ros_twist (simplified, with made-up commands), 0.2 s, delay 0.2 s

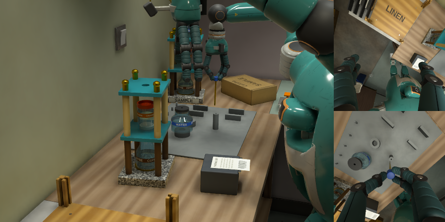R 228 -546 227, 1 0 -100, -97 -23 -1, 9, tips 0 -13 146, 12 13 147, -12 13 146. L 491 187 468, 0 0 -100, 0 -100 0, 126, tips 0 75 145, 12 -74 147, -12 -74 147. Base. Camera 671 1088 703, -14 -93 -34, -99 16 -1

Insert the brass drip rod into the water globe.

right_twist: {linear: {x: 0.204, y: 0.054, z: 0.042}, angular: {x: 0.00, y: 0.00, z: 0.00}}
right_gripper: {position: 0.000}
right_thumb: {thumb_x: 0.000, thumb_y: 0.000, thumb_z: 0.000}
right_index: {index_x: 0.000, index_y: 0.000, index_z: 0.000}
right_middle: {middle_x: 0.000, middle_y: 0.000, middle_z: 0.000}
left_twist: {linear: {x: 0.000, y: 0.000, z: 0.000}, angular: {x: 0.00, y: 0.00, z: 0.00}}
left_gripper: {position: 0.126}
left_thumb: {thumb_x: 0.000, thumb_y: 0.000, thumb_z: 0.000}
left_index: {index_x: 0.000, index_y: 0.000, index_z: 0.000}
left_middle: {middle_x: 0.000, middle_y: 0.000, middle_z: 0.000}
cmd_vel: {linear: {x: 0.000, y: 0.000}, angular: {z: 0.00}}
